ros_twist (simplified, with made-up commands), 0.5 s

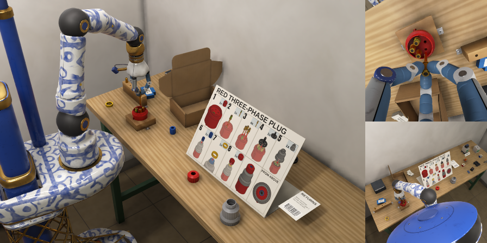R 379 191 1010, 0 0 -100, 70 72 0, 7, tips 0 -12 146, 10 4 146, -10 5 146. Base. Camera -125 -1267 1980, 35 73 -59, 90 -44 -2

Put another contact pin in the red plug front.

twist: {linear: {x: 0.000, y: -0.003, z: -0.048}, angular: {x: 0.00, y: 0.00, z: 0.00}}
gripper: {position: 0.000}
thumb: {thumb_x: 0.000, thumb_y: 0.000, thumb_z: 0.000}
index: {index_x: 0.000, index_y: 0.000, index_z: 0.000}
middle: {middle_x: 0.000, middle_y: 0.000, middle_z: 0.000}
cmd_vel: {linear: {x: 0.000, y: 0.000}, angular: {z: 0.000}}
